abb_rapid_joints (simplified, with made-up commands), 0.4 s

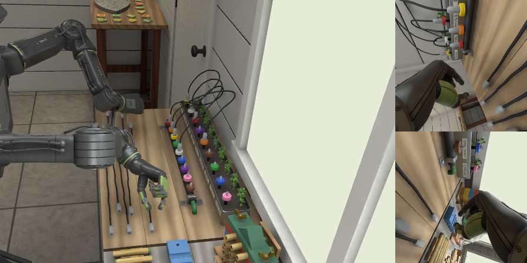R joints 101 21 -123 105 49 -104 72, 502 -222 80, -4 -79 -61, 100 -5 1, 7, tips 16 31 124, 16 64 125, 7 44 74, -10 40 65, -21 39 59. L joints 102 41 -125 114 36 -97 64, 496 320 79, 1 79 -61, -100 1 0, 11, tips 15 -28 125, 15 -64 125, 6 -44 74, -10 -40 66, -22 -39 60. Torso joints 393. Base. Camera 327 -1168 936, 24 82 -53, 97 -23 9
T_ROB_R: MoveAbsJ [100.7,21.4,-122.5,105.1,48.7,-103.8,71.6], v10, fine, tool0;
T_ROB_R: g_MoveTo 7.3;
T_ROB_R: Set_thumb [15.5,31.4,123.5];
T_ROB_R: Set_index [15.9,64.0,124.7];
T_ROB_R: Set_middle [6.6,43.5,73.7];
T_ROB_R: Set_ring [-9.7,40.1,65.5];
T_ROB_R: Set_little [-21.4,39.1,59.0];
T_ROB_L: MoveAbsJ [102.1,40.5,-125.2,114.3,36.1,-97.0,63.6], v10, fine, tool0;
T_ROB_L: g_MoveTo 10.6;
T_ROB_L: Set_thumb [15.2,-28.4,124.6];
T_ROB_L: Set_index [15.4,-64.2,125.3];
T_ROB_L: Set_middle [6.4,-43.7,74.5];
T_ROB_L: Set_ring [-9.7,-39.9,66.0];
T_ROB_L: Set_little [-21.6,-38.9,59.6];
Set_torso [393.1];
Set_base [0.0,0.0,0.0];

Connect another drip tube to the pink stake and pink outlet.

T_ROB_R: MoveAbsJ [95.2,19.5,-125.7,102.2,45.7,-102.2,76.3], v150, fine, tool0;
T_ROB_R: g_MoveTo 0.0;
T_ROB_R: Set_thumb [15.8,41.9,120.6];
T_ROB_R: Set_index [17.2,52.6,121.5];
T_ROB_R: Set_middle [6.1,43.5,71.2];
T_ROB_R: Set_ring [-10.2,41.1,63.0];
T_ROB_R: Set_little [-21.1,39.1,57.7];
T_ROB_L: MoveAbsJ [96.4,37.8,-128.4,110.4,32.1,-94.4,68.4], v150, fine, tool0;
T_ROB_L: g_MoveTo 10.7;
T_ROB_L: Set_index [14.9,-64.3,125.3];
T_ROB_L: Set_middle [6.3,-43.7,74.5];
T_ROB_L: Set_ring [-9.7,-39.9,66.1];
T_ROB_L: Set_little [-21.4,-39.0,59.7];
